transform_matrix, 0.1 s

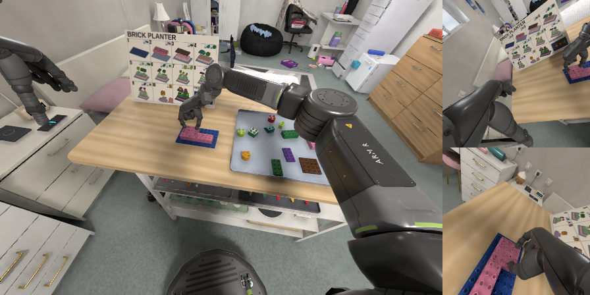R 622 -3 41, -10 2 -99, 37 93 -2, 18, tips 15 29 124, 15 79 125, 7 44 64, -10 43 57, -22 42 51. L 497 260 261, 0 -1 -100, -100 0 0, 96, tips 15 12 123, 21 -106 124, 4 -106 125, -13 -107 122, -28 -104 102. Base. Head -11 40. Camera 163 -16 448, 62 -15 -77, -20 -98 4
right matrix: -0.925 0.367 -0.102 0.622 0.366 0.930 0.023 -0.003 0.103 -0.016 -0.995 0.041; gripper: 0.018; thumb: 0.015 0.029 0.124; index: 0.015 0.079 0.125; middle: 0.007 0.044 0.064; ring: -0.010 0.043 0.057; little: -0.022 0.042 0.051
left matrix: 0.001 -1.000 -0.002 0.497 -1.000 -0.001 -0.006 0.260 0.006 0.002 -1.000 0.261; gripper: 0.096; thumb: 0.015 0.012 0.123; index: 0.021 -0.106 0.124; middle: 0.004 -0.106 0.125; ring: -0.013 -0.107 0.122; little: -0.028 -0.104 0.102
base: 0.000 0.000 0.000
head: -0.201 0.701

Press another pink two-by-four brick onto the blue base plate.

right matrix: -0.925 0.367 -0.102 0.622 0.366 0.930 0.030 -0.004 0.106 -0.009 -0.994 0.043; gripper: 0.026; thumb: 0.015 0.017 0.124; index: 0.015 0.078 0.125; middle: 0.007 0.044 0.073; ring: -0.010 0.041 0.062; little: -0.021 0.038 0.057
left matrix: 0.001 -1.000 -0.001 0.498 -1.000 -0.001 -0.006 0.261 0.006 0.001 -1.000 0.261
base: 0.000 0.000 0.001
head: -0.198 0.701
